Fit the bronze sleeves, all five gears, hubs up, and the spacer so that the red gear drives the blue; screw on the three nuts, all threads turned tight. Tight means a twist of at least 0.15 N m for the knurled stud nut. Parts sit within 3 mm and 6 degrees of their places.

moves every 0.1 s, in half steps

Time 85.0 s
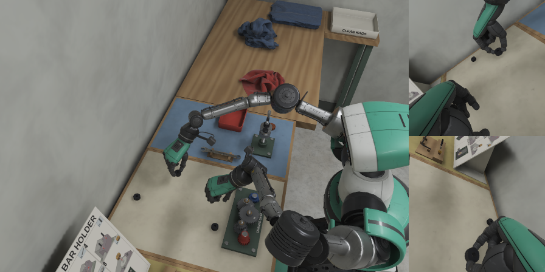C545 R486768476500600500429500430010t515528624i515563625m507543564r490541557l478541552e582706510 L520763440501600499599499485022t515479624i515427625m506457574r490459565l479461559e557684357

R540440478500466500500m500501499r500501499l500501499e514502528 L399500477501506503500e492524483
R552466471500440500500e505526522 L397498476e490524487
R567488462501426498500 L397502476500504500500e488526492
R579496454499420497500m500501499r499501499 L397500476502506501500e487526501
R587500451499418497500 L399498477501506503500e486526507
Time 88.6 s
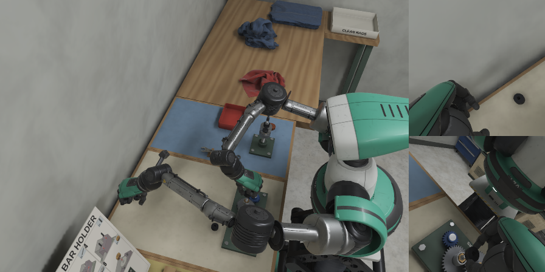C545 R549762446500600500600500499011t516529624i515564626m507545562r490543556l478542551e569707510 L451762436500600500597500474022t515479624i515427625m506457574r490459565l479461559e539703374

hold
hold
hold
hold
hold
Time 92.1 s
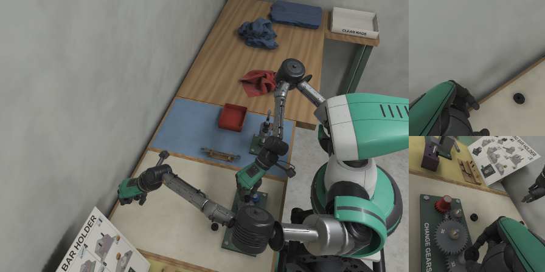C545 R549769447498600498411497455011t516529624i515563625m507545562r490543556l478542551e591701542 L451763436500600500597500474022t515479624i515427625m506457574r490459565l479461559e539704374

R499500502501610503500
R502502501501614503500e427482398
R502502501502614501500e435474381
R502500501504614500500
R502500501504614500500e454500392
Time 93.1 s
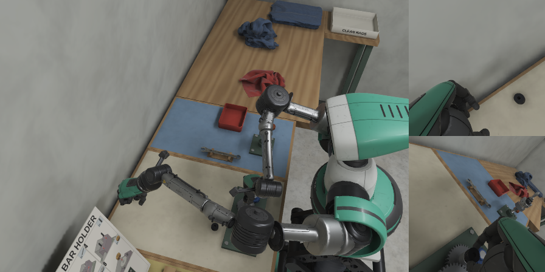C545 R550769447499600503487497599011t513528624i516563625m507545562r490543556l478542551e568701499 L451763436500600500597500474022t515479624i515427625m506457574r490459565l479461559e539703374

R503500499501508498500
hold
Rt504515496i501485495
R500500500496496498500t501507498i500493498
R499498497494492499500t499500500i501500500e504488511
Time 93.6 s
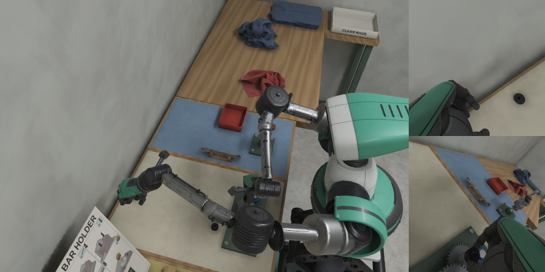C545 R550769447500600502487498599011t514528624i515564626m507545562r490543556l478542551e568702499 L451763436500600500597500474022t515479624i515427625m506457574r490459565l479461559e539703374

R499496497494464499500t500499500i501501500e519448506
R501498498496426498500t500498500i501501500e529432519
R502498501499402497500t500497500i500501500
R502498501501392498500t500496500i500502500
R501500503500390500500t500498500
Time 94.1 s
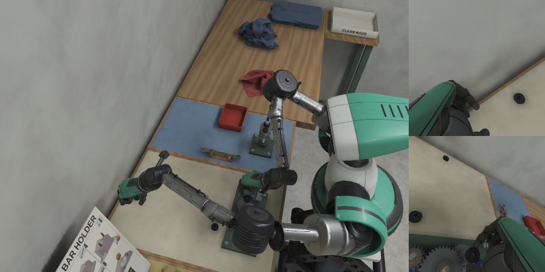C545 R550769446500600500421500561017t513524624i516568626m507545562r490543556l478542551e574691508 L451763436500600500597500474022t515479624i515427625m506457574r490459565l479461559e539703374

R501500503500390500500i500501499
R502500501498388499500i500501499m500499504r500499502l500499501
R502500501498388499500t501500500i499501500m500499506r500498506l501498505e556518606
R501500503498392499500m499500506r500499504l500499504
R499498502498396499500t501500500m499500506r501497504l500499503e557524582
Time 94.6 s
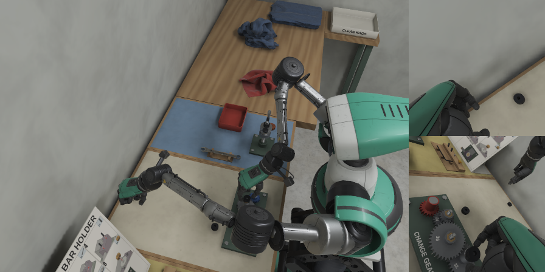C545 R550769446500600501404501473018t514524624i516569626m507544568r490542561l478540555e586695534 L451762436500600500597500474022t515479624i515427625m506457574r490459565l479461559e539703374

R499500502498404499500t501500500m500500502r500498504l500500502
R497500503498414499500m500500502
R497500501498422499500m500500502r500500502l501500502
R497500501498424499500r500500502e504528515
R497500501499424497500m500500502r500501502l500500502e491532505 Le501500498
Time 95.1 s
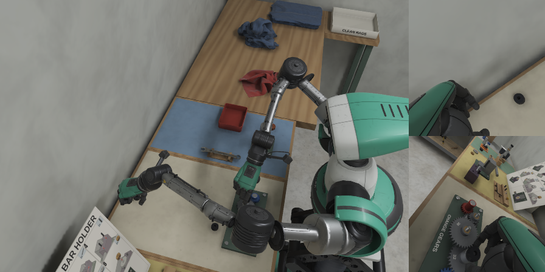C545 R550769447500600501452500412018t515524624i515569626m506544572r490539565l479539557e593701544 L451763436500600500597500474022t515479624i515427625m506457574r490459565l479461559e539703374

R497498501498424499500m500500502l500500502
R498500499498416499500
R498500499500404500500e454556471
R500500500500394500500
R499498497498390499500e441532436
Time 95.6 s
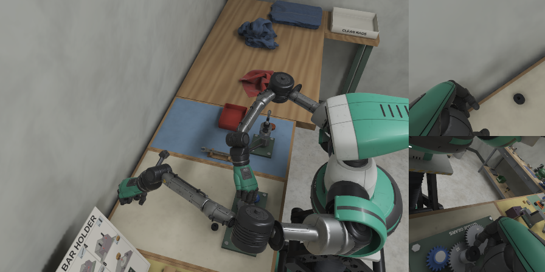C545 R549769447500600500542500409018t515524624i515569626m506544574r490540566l478539559e583715538 L451763436500600500597500474022t515479624i515427625m506457574r490459565l479461559e539703374

R499500497498388499500
R499500497500388500500e441512410
R500500500502388501500
R498498499502388501500e458496407
R498500499502412501500
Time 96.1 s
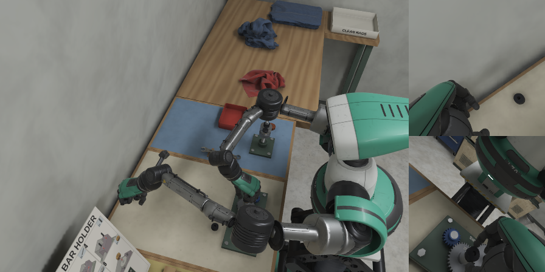C545 R549769446501600499599499488018t515524624i515569626m506544574r490540566l478539559e570718516 L451763436500600500597500474022t515479624i515427625m506457574r490459565l479461559e539703374

R500500500504456502500
hold
hold
hold
R501500498500500500500t500504500i500494499
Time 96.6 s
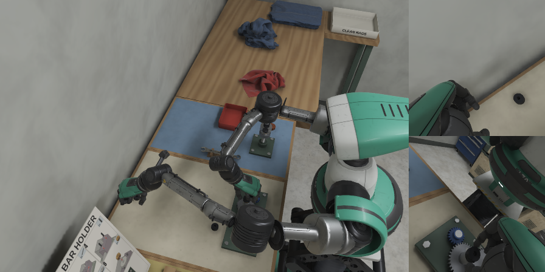C545 R549769447500600500600500499017t515524624i515569626m506544574r490540566l478539559e568718512 L451763436500600500597500474022t515479624i515427625m506457574r490459565l479461559e539703374

hold
Rt500504500i500497500
Rt500504500i500501500
Ri500501500
Rt500501500
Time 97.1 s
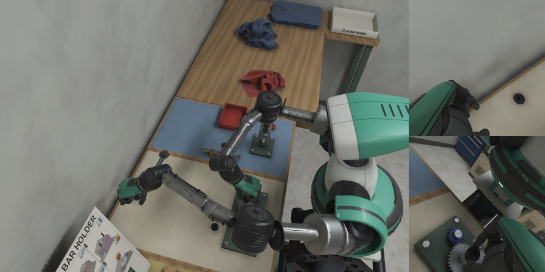C545 R549769447500600500600500499012t515529624i515568626m506544574r490540566l478539559e568718512 L451763436500600500597500474022t515479624i515427625m506457574r490459565l479461559e539703374

Rt501504499i501492498r500500499
Rt501510497i501485496m500500497r500500497l501500498
Rt501515495i502481494
Ri502483495m500500497r500500497l501500497
R499498502500526500500m500500497r500500497
R499498502500570500500i503483495m500500497r500500497l501500498e519500555
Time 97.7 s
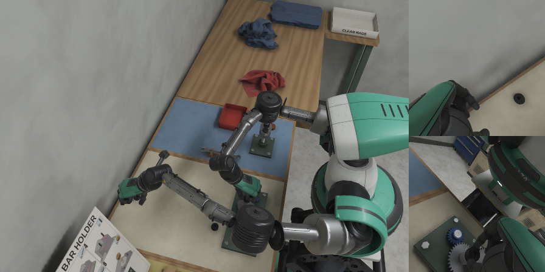C545 R549769447500600500600500492009t515531624i515566625m506544570r490540562l479540556e569718513 L451763436500600500597500474022t515479624i515427625m506457574r490459565l479461559e539703374

R499500502499600502500t502514496m500500497r500500497l500500498
R501500503499610502500m500500497r500500497l500500498e545494590
R501498503500612500500
R501500503500614500500m500500497r500501497l500501498e561480584
R501500503500614500500
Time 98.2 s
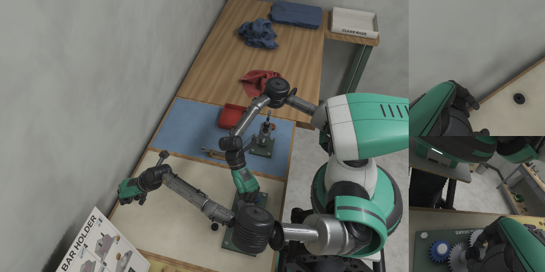C545 R549769447500600501549501413009t514531624i516566625m507544566r490540559l479540553e580716535 L451763436500600500597500474022t515479624i515427625m506457574r490459565l479461559e539703374

R501500503499610502500m500500497l500501498e562456558
R501500503499602502500
R502500501499588502500m500501499r500501499l500501499e543428517
R500500500500578500500
R499500502500574500500e523420484
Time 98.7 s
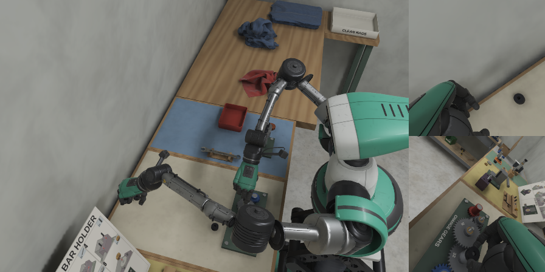C545 R550769447500600500463500407010t515531624i516565625m507545563r490542556l478541551e593700543 L451762436500600500597500474022t515479624i515427625m506457574r490459565l479461559e539703374

R501502503502572501500r499502499e511448485
R502500501502570501500e495496496
R502500501500574500500
R502500501499586502500
R500500500501598503500
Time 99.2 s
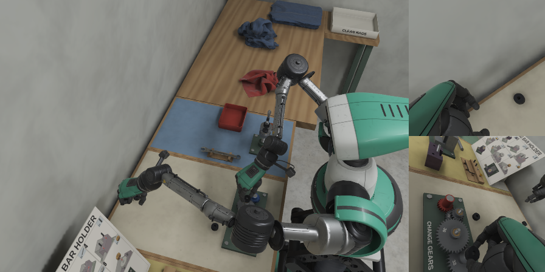C545 R550769447500600500412500452010t516531624i516565625m507545563r490543556l478542551e590694538 L451763436500600500597500474022t515479624i515427625m506457574r490459565l479461559e539703374

R500500500502606501500
R500500500500610500500e442482404
R500500500502612501500
R500498500502612501500e452496396
R501498498502612501500t501516495i502485495
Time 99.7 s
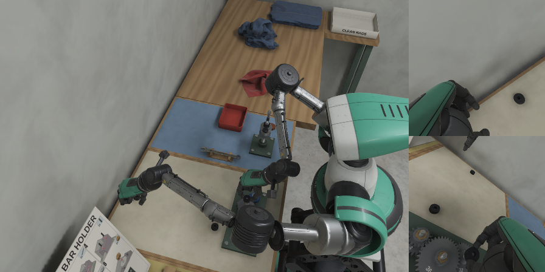C545 R550769447500600500408500540010t515530624i516564625m507545563r490543556l478542551e576691514 L451763436500600500597500474022t515479624i515427625m506457574r490459565l479461559e539703374

R500500500502612501500e469514418
R500500500502612501500e480508427
R498498499500606500500e479528449
R498498499500568500500e481538478
R500498500500526500500
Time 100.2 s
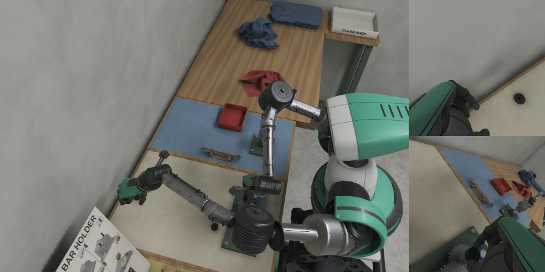C545 R550769446500600500486500599010t514530624i516565625m507545563r490543556l478542551e570697499 L451762436500600500597500474022t515479624i515427625m506457574r490459565l479461559e539703374

hold
hold
hold
hold
Rt504516495
hold
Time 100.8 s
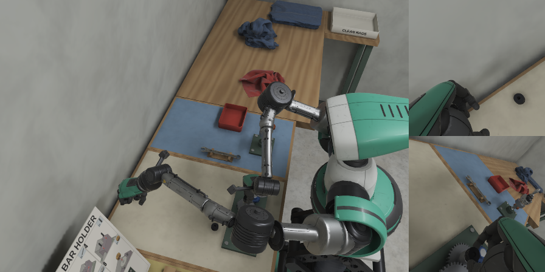C545 R550769446500600500488500599010t514530624i516565625m507545563r490543556l478542551e570697499 L451763436500600500597500474022t515479624i515427625m506457574r490459565l479461559e539703374

hold
R500498500500496500500t502509498i501492498
R500498500500486500500t500501500i500499500
R500498500500454500500t499499500i500501500e511476514
R500498500500418500500t499499500i500501500
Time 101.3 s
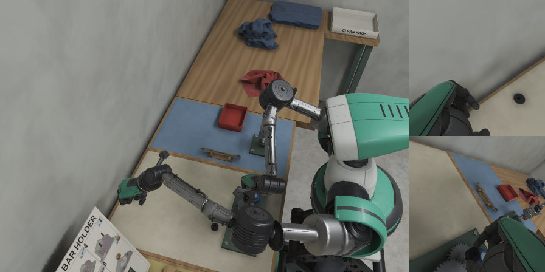C545 R550769446500600500473500596012t515529624i516566625m507545563r490543556l478542551e571695500 L451763436500600500597500474022t515479624i515427625m506457574r490459565l479461559e539703374

R501500503500398500500t499498500i500502500e522474554
R503500503498390499500t499498500
R503500503498388499500i500501500e536486586
R502500501500390500500
R502498501500390500500t500499500m500499502r500499501l500499501e549508601
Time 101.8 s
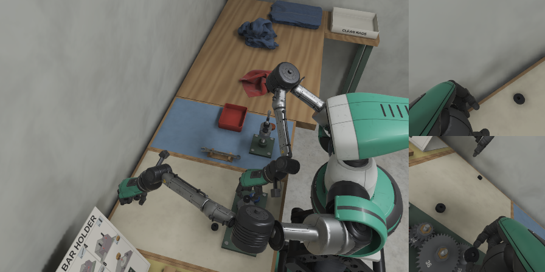C545 R550769446500600501402500518016t514526624i516568625m507545563r490543556l478542551e579691519 L451763436500600500597500474022t515479624i515427625m506457574r490459565l479461559e539703374

R502500501498388499500m500499505r500499502l500500503
R501500503498392499500t501499500i500501500m500498507r500498506l500499503e561524595
R501500503498398499500t501499500m500499507r500499504l501498506
R499500502499408497500m500500502r501497504
R497500501499418497500m500500502r500498503e525520533
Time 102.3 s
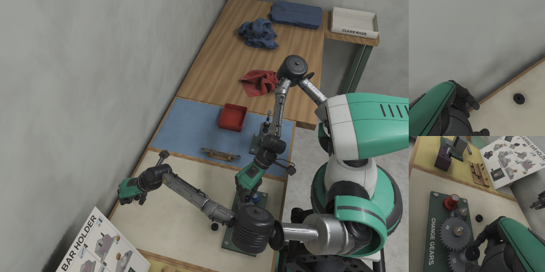C545 R550769447500600502427501431017t515525624i516569625m507543571r490540562l478539558e592697541 L451763436500600500597500474022t515479624i515427625m506457574r490459565l479461559e539703374

R498498499496424498500m500500502r500499503l500500502
R498498499496426498500e502526514
R497500501498426499500m500501502
R497500501498424499500i499500500r500501501
R498500499498412499500r500501501e467558490
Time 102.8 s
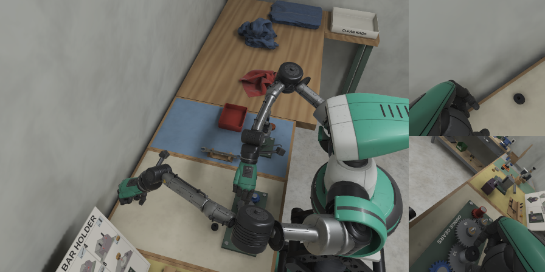C545 R549769447500600500488500401017t515525624i515570625m507544573r490540565l478539559e591706544 L451763436500600500597500474022t515479624i515427625m506457574r490459565l479461559e539703374

R500500500500400500500r500501502
R501498498500392500500r500500501e445544451
R499498497498390499500
R499498497498388499500e438520418
R498500499500386500500
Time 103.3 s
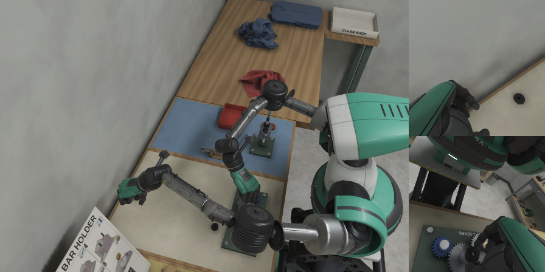C545 R549769447500600499571499429017t515525624i515570626m507544574r490540566l478539559e576717530 L451763436500600500597500474022t515479624i515427625m506457574r490459565l479461559e539703374

R498500499502388501500e451502408
R499502497502390501500
R500500500502420501500e476492437
R500498500502466501500
hold
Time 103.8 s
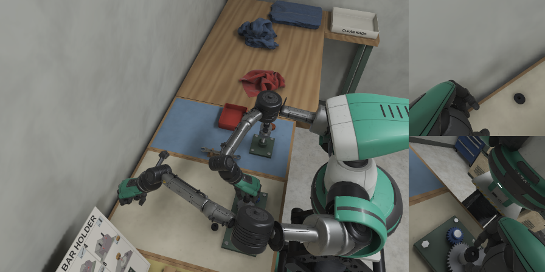C545 R549769446501600499600499499017t515525624i515570626m507544574r490540566l478539559e568717512 L451763436500600500597500474022t515479624i515427625m506457574r490459565l479461559e539703374

hold
hold
hold
hold
R500502500
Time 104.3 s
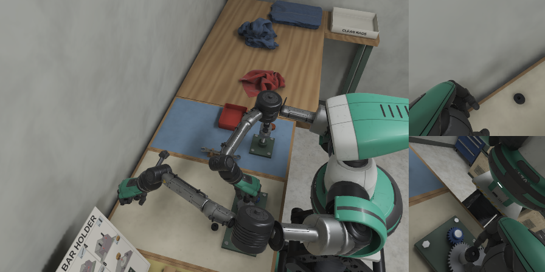C545 R549769447500600500600500499017t515525624i515570626m507544574r490540566l478539559e568717512 L451763436500600500597500474022t515479624i515427625m506457574r490459565l479461559e539703374

hold
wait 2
Rt500504500i500495500
Rt500505500i500494500
Ri500499500
R500500500t500504500
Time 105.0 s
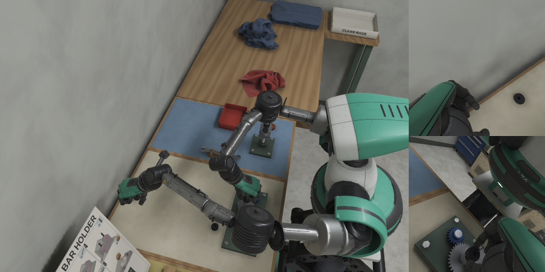C545 R549769447500600500600500499012t515529624i515568626m507544574r490540566l478539559e568717512 L451762436500600500597500474022t515479624i515427625m506457574r490459565l479461559e539703374

Rt500501500
Rt500504499i501491498l501500500
R500500500500498500500t501510497i502484496m500500497r500500497l501500498
Rt501515495i503479494
R500500500500514500500m500500497r500500497l501500497
R500498500500556500500m500500497r500500497
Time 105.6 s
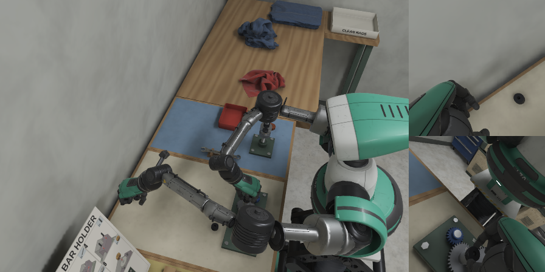C545 R549769447500600500600500490009t515530624i515566625m507544570r490540563l479539556e568718513 L451762436500600500597500474022t515479624i515427625m506457574r490459565l479461559e539703374

R499498502501594503500m500500497l501500498e529500572
R501498503499610502500t502515495m500500497r500500497l500500498
R501498503500612500500i503482495m500500497l500500498e551490588
R499500502500614500500m500500497r500501497l500500498
R500500500499614502500e564472579
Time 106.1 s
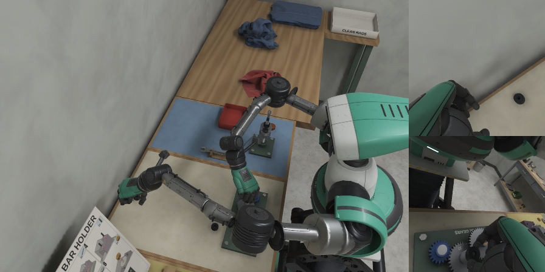C545 R549769447500600501545501411009t514531624i516566626m507544566r490540559l479539553e579716534 L451763436500600500597500474022t515479624i515427625m506457574r490459565l479461559e539703374

R500500500499612502500m500500497r500501498l500501498
R501500503499606502500e557446545
R502498501497592501500e544432524
R500500500499580502500t503515495m500501499r499501499l500501499e534418502
R499500502499574502500
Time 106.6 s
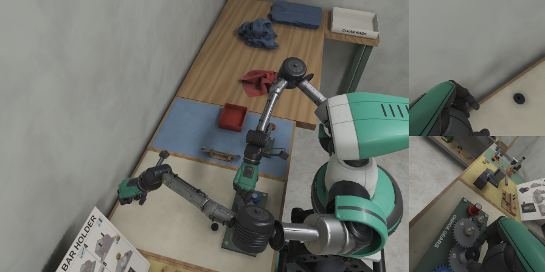C545 R550769447500600500461500408010t515530624i516565626m507545563r490541557l478541551e592701543 L451763436500600500597500474022t515479624i515427625m506457574r490459565l479461559e539703374

R501500503500570500500
R502500501501568498500r500501499l500501500e500478489
R502500501502570501500e484510491
R502500501502580501500
R500500500500592500500
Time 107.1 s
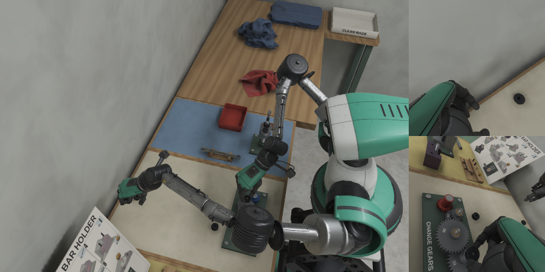C545 R550769447501600500411501454010t515530624i516565626m507545563r490542556l478542551e591694539 L451763436500600500597500474022t515479624i515427625m506457574r490459565l479461559e539703374

R500500500501602503500
R501500498501610503500e441476406
R501500498500612500500
R500500500500612500500e451490393
R500500500503612499500t504517496i502484495r500501500
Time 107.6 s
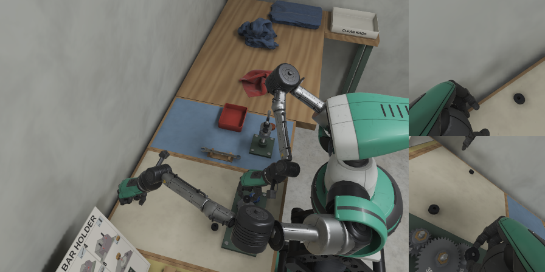C545 R550769446500600499409500541010t515529624i516564626m507545563r490542556l478542551e578690516 L451763436500600500597500474022t515479624i515427625m506457574r490459565l479461559e539703374

R501498498503614499500
R501500498500614500500e475512423
R499500497500612500500
R499500497500586500500e479538469
R500500500501542498500
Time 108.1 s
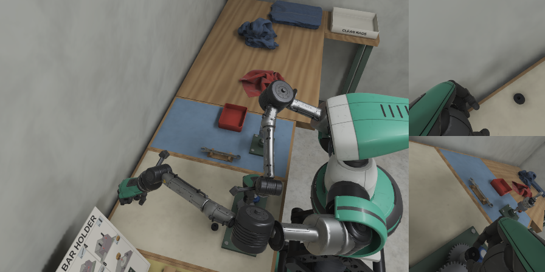C545 R550769446499600500483499599010t515530624i516565626m507545563r490543556l478542551e570696498 L451762436500600500597500474022t515479624i515427625m506457574r490459565l479461559e539703374

R500500500499512497500
hold
hold
R500500500500496500500t502509498i501492498
R500500500500486500500t499500500i500499500
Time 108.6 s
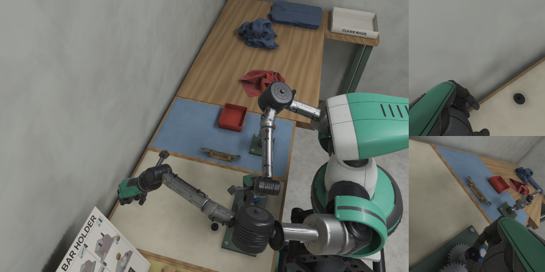C545 R550769446500600500486500599011t515529625i516565626m507545563r490543556l478542551e570697498 L451763436500600500597500474022t515479624i515427625m506457574r490459565l479461559e539703374

R500500500500452500500t500499500i500501500e514470508
R500500500498418499500t500499500i500501500e524454524
R502500501498398499500t500498500i500501500
R504500502500390500500t500497500i500502500
R501500503500388500500t500496500i500504500
